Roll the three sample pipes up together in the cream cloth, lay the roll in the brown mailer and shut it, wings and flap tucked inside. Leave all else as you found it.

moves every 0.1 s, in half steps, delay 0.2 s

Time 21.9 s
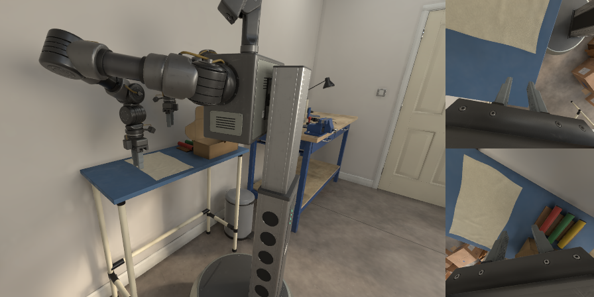C518 R428567545500600499507501600049e479475571 L415590450500600500573500431032e394488403

R518546563500540500500
R523548560500540500500
R530548556500540500500
R535548552500538500500e531532536
R538544546500536500500e532528533
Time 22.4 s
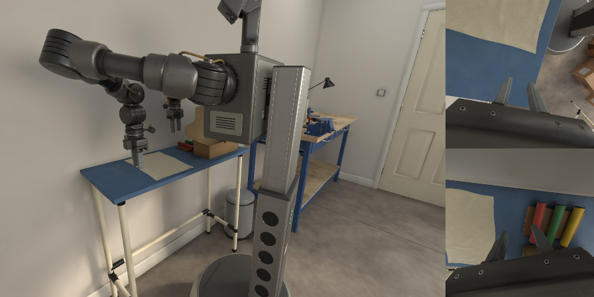C518 R432579561500600499541501591049e484485581 L415590450500600500573500431032e394488403

R540540540500534500500e534524532
R534530528500526500500e529522526
R524520517500518500500
R511510508
hold
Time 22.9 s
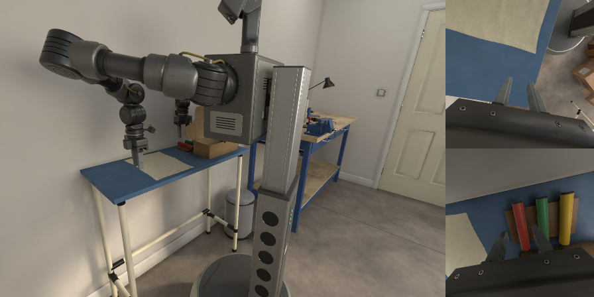C518 R441589571500600499565501576049e493493590 L415590450500600500573500431032e394488403

hold
hold
hold
R499508498
R498520496503502501500
R497538495
